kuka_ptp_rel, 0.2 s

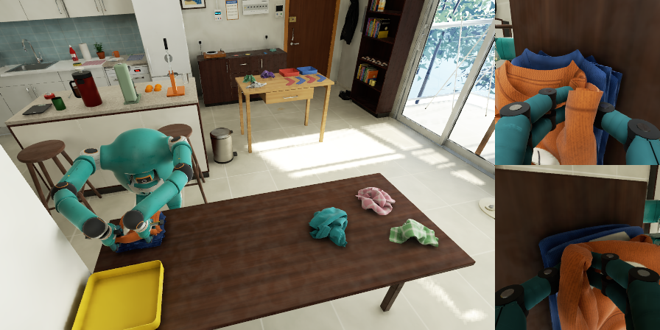R joints 126 35 -85 51 121 -109 -133, 546 -63 64, -48 -1 -88, -88 1 48, 12, tips 0 -15 144, 12 14 146, -12 14 146. L joints 127 38 -86 53 -57 109 46, 544 78 69, -49 0 -87, 87 0 -49, 8, tips 0 13 145, 12 -12 147, -12 -12 147. Torso joints 313. Base. Camera 1387 391 959, -81 14 -58, 20 98 -5

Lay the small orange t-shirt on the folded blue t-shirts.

R: PTP_REL {A1 0.10, A2 0.75, A3 0.21, A4 1.18, A5 -0.39, A6 0.83, A7 0.27}
R: GRIP(36.8)
R: SET_thumb({thumb_x 0.0, thumb_y -5.1, thumb_z 0.6})
R: SET_index({index_x 0.0, index_y 5.4, index_z -0.2})
R: SET_middle({middle_x 0.0, middle_y 4.6, middle_z -0.2})
L: PTP_REL {A1 0.10, A2 0.57, A3 0.10, A4 1.08, A5 -0.35, A6 -0.88, A7 0.25}
L: GRIP(37.7)
L: SET_thumb({thumb_x 0.0, thumb_y 6.6, thumb_z -0.2})
L: SET_index({index_x 0.0, index_y -6.0, index_z -0.3})
L: SET_middle({middle_x 0.0, middle_y -6.0, middle_z 0.6})
